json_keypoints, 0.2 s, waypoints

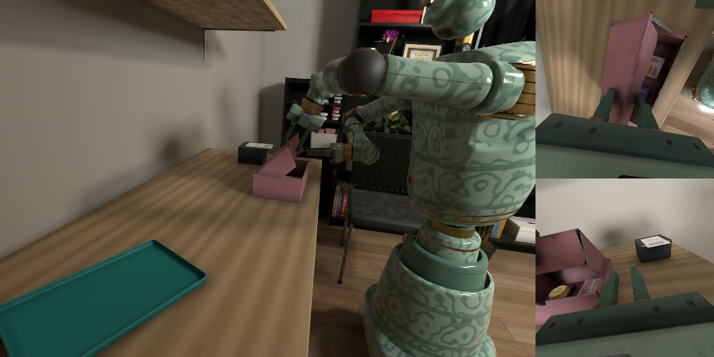R 495 -141 857, 100 -4 -9, -3 -100 3, 22. L 557 22 914, 38 -1 -92, -92 3 -38, 35. Base. Camera 485 918 1109, 15 -93 -34, -98 -18 5
{"right": {"points": [375.8, -136.8, 868.2, 496.0, -120.2, 856.4, 494.5, -162.3, 857.9]}, "left": {"points": [511.3, 23.3, 1024.5, 531.4, 23.3, 903.0, 582.5, 21.6, 924.0]}, "base": [0.0, 0.0, 0.000]}

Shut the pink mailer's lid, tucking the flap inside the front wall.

{"right": {"points": [389.6, -167.3, 882.6, 507.8, -146.6, 861.3, 509.2, -187.6, 871.0]}, "left": {"points": [493.8, 24.7, 1007.9, 525.5, 23.8, 889.1, 573.0, 22.3, 913.9]}}
